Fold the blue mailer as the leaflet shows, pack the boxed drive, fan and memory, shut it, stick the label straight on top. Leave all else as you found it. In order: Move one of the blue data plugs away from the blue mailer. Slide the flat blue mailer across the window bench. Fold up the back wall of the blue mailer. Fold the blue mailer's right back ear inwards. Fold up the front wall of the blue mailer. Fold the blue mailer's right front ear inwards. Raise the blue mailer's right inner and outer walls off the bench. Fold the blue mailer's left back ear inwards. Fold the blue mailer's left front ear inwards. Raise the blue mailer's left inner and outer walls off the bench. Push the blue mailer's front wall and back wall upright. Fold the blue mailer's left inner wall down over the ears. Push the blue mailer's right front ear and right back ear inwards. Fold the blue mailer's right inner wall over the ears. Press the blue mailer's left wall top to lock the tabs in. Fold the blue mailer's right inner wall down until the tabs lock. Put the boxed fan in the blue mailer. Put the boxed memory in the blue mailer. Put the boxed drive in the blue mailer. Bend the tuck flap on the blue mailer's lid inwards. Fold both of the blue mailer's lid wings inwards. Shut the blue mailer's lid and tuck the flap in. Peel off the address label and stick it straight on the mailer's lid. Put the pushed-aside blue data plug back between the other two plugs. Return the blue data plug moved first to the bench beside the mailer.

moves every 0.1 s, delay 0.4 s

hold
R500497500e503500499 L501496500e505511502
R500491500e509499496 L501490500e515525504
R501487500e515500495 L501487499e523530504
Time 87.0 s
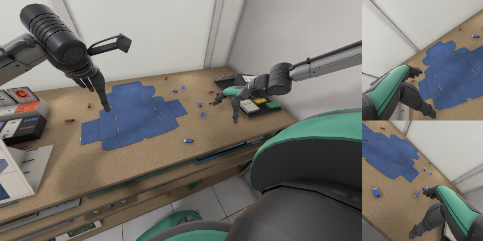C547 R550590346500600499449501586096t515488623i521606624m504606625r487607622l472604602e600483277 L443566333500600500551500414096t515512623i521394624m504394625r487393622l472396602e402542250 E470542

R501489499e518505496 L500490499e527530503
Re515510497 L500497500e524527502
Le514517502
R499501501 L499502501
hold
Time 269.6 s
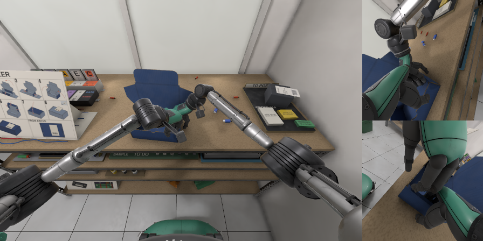C547 R500621353505600500400505504029t515525624i521569626m504569625r488570621l473572609e569576287 L492605335487599512441502419032t515476624i522429626m504430625r488430622l472428610e412582270 E500542

Li499504499
hold
hold
hold
hold
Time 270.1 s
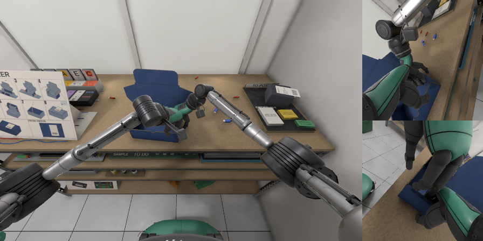C547 R500621353505600500400505504029t515525624i521569626m504569625r488570621l473572610e569576287 L492604334486598510441500419031t515476624i522429626m504430625r488430622l472428610e412582271 E500542

R500499498
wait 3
Le503504498
L500499500e512515491
Le521525485
Le527527481
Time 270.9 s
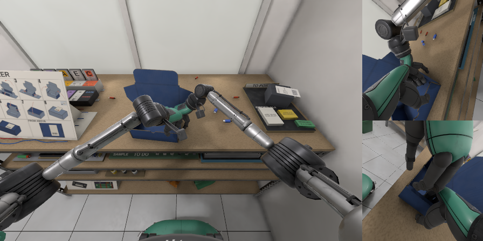C547 R500621353505600500400505504029t515525624i521569626m504569625r488570621l473572610e569576287 L492604334486598510441500419031t515476624i521431625m504430625r488430622l472428610e413582271 E500542

Le530526480
Le532523480
Le531520482
hold
hold
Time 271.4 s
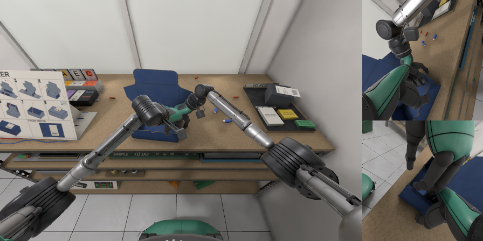C547 R500621353505600500400505504029t515525624i521569626m504569625r488570621l473572610e569577287 L492604334486599510441500419031t515476624i521431625m504430625r488430622l472428610e420590266 E500542

hold
hold
R501499500 L493492498
R501497500 L484484496e494499499
R500489500 L467481497e485498495
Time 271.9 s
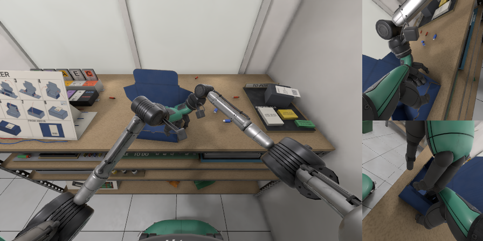C547 R500621353505600500400505504029t515525624i521569626m504569625r488570621l473572610e569576287 L492604334486599510441500419031t515476624i521431625m504430625r488430622l472428610e431598259 E500542

R499480500 L453483498
R499470500 L445484499500497498500
R499464499 L444485498500495496500
R500465499 L444485497500494496500
R503471499 L444485497501493496500
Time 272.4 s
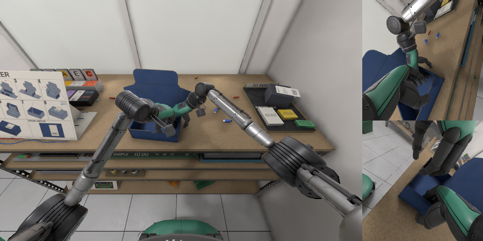C547 R500618353505600500400505504029t515525624i521569626m504569625r488570621l473572610e569576287 L482598333486598510441500419031t515476624i521431625m504430625r488430622l472428610e428597258 E500542

R516482491502503500500 L444485497501492495500e483498481
R531490484505508499500 L444485497500493495500e487498483
R545496483506512499500 L445486496500493495500e488497486
R553498489506515500500 L445485497501493495500e489496488
R555501497504516500500 L445486497501493495500e490496491
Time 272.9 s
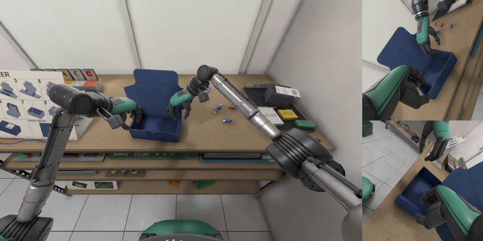C547 R501602352505600501400505505029t515525624i521569626m504569625r488570621l473572610e571572290 L452590332493599511450506414031t515476624i521431625m504430625r488430622l472428610e414595249 E500542

R554502505503516499500 L446486498501493496500e491495495
R554504511501517499500 L455489498501494497500
R554504514501518499500 L466491498501496497500
R555504515501518499500 L482495499
R555504516501517499500 L494498500500499500500
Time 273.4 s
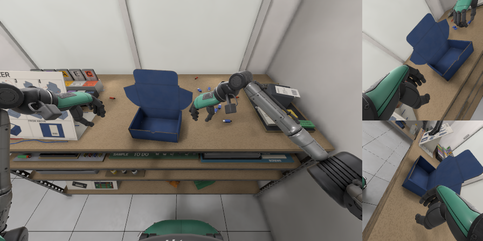C547 R526601347507599510405504529029t515525624i521569626m504569625r488570621l473572610e593576277 L423582330502599512462512408031t515476624i521431625m504430625r488430622l472428610e407594242 E500542

R555504516501517500500
R555504515501518499500
R555503513501518499500
R555502512501517499500
R556502512501517499500
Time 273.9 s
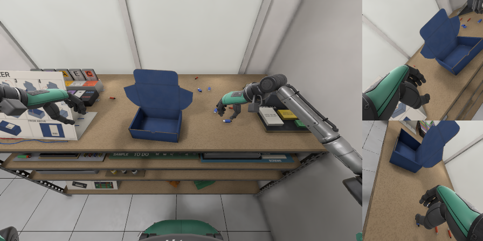C547 R555603355511599509419504558029t515525624i521569626m504569625r488570621l473572610e606573267 L411579329505599513467514407031t515476624i521431625m504430625r488430622l472428610e405592241 E500542

R556502512502518499500
R556503511502518498500
R555503511502518498500
R555503511502517498500
R555503512502517498500
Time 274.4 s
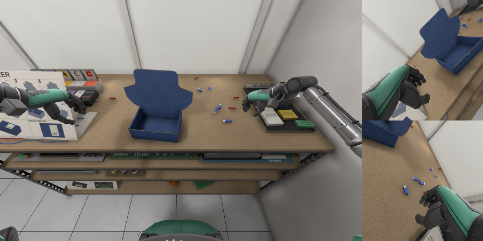C547 R585604363514599506442503581029t515525624i521569626m504569625r488570621l473572610e612570261 L411580329505599513467514407031t515476624i521431625m504430625r488430622l472428610e405592241 E500542

R555503513502518498500
R554503513501518498500
R554503513501517498500
R551503512501516499500
R535502509501512499500
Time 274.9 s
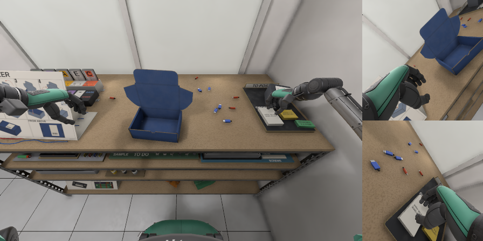C547 R615606369518598504471501596029t515525624i521569626m504569625r488570621l473572610e614567261 L411580329505599513467514407031t515476624i521431625m504430625r488430622l472428610e405592241 E500542

R517501505
R505500502500502499500
hold
hold
hold
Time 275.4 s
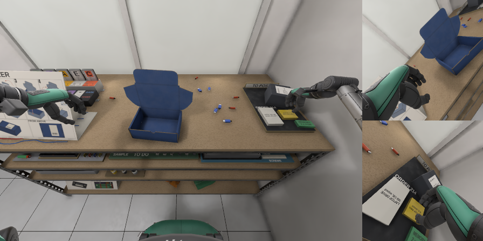C547 R639607375520598500498500600029t515525624i521569626m504569625r488570621l473572610e610564269 L411580329505599513467514407031t515476624i521431625m504430625r488430622l472428610e405592241 E500542

hold
Rt500496501i501506501m500503501r500499500
Rt500485502i501517502m500512502r500489495l501494498
Rt500473501i502527500m501524502r501474477l505476488
Rt500470498i502526498m502530500r502472456l506467469
Rt500478497m502524499r500484458l503478459
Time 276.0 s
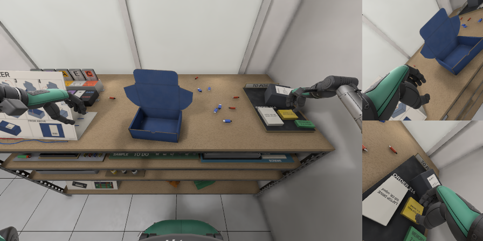C547 R640607375520598500499500600029t515525624i521569626m504569625r488570621l473572610e610563270 L411580329505599513467514407031t515476624i521431625m504430625r488430622l472428610e405592241 E500542

Ri501510498m501513498r501497474l500493468
Rr501501489l500500483
Rr500501496l501500496
Rt500502501i500497501m500498500r500501497l501500496
R501502501t500508502i500492501m500493500
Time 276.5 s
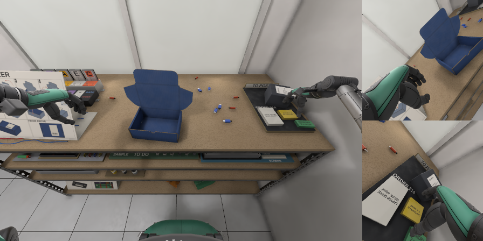C547 R640607375521598500499500600096t515490624i523602625m506604626r489539574l478538571e610563270 L411580329505599513467514407031t515476624i521431625m504430625r488430622l472428610e405592241 E500542

R501506502500499500500t500510501i500492500m500495500
R501509502t500510502i500497500m500496500r500500498
R501509502500499499500t500499500i500506498r501500500
R501510502t500499500i500501499m500495500
R500512501501499500500i500497499
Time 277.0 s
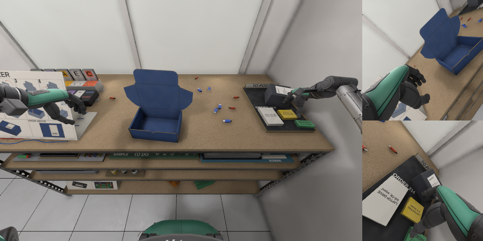C547 R640608375520598500499500600091t515492624i523597627m506601626r490540566l479539560e610563270 L411580329505599513467514407031t515476624i521431625m504430625r488430622l472428610e405592241 E500542

R500517500
R501520500500500500500t500501499i501498500r499500500
R500518500t500503499
R500513500t500511502i500493501m500494500r500500499l500500499
R500507500t501523501i499488501m500488499r500500497l500500497
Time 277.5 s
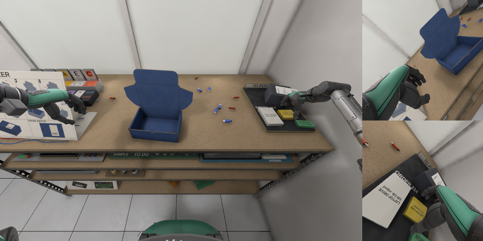C547 R640614376521598501497499600083t515497625i523595625m506595625r491540566l479539559e608564272 L411580329505599513467514407031t515476624i521431625m504430625r488430622l472428610e405592241 E500542

Rt500499500i500501500m500501500r500500501l500500501
Rt500492498r500500501
R501504499t500487498i500505499
R501503499t500497499i500500499m500496500
R501500499t500504500i500497500m500495500
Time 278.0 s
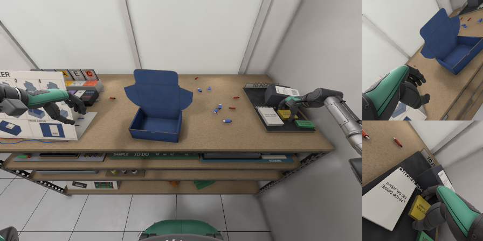C547 R640620377521598502497499600063t515510626i523590626m506586625r490540564l479539558e606566273 L411580329505599513467514407031t515476624i521431625m504430625r488430622l472428610e405592241 E500542

R501497500t500506500i500494500m500495500
Rt500506500m500495500
R500497500t500505500i500495500m500495500
Rt500505500i500495500m500495500
Rt500505500i500495500m500495500
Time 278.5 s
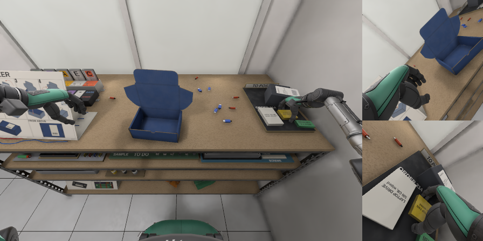C547 R640620376521598502497499600072t515502624i523591625m506589626r490540566l478539560e606566273 L411580329505599513467514407031t515476624i521431625m504430625r488430622l472428610e405592241 E500542

Rt500505500i500495500m500495500
Rt500501500i500499500m500499499
Rt500508500i500497500m500497499r500500499l501500499
Rt501514500i500495500m500495499r500500497l501500497
Rt501518499i500493500m500493499
Rt501516499m500492499r500500497l501500497
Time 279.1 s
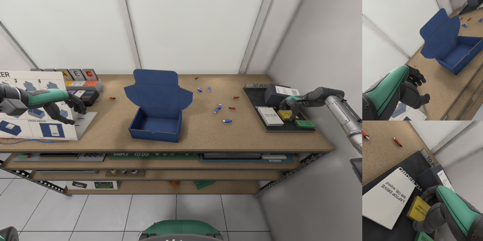C547 R640619376521598501497500600059t515508624i523582625m506582626r490540566l478539560e606566273 L411580329505599513467514407031t515476624i521431625m504430625r488430622l472428610e405592241 E500542

Rt501516498i499491499m500490498r500500497l501500497
Rr500500497
R500499500m500491498r500500497l500500498
R500491500
R499483500r500501497l500501498
R496479498500499500500
